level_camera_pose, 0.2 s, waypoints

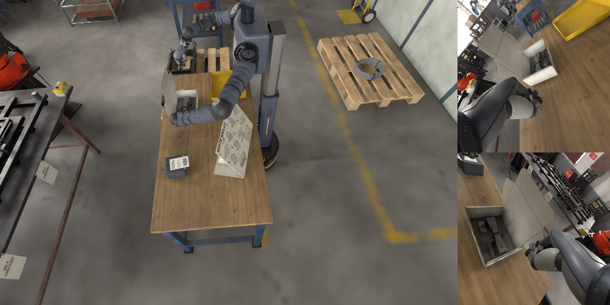R -379 1035 1357, 3 100 -1, -81 2 -59, 0, tips 35 65 102, 20 42 63, 5 40 64, -10 38 59, -22 38 54. L -344 1113 884, 0 100 0, 29 0 -96, 0, tips 34 -65 101, 20 -42 63, 5 -41 64, -10 -37 59, -22 -38 54. Base. Camera 1280, -5 85 52, 100 6 0
R405759589503600499419502441000t500500500i500500500m500500500r500500500l500500500 L414778471500600500529500404000t500500500i500500500m500500500r500500500l500500500 B500500500

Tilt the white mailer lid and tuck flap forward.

R404754586504600499430502429000t500501500l501500500 Ll500501501
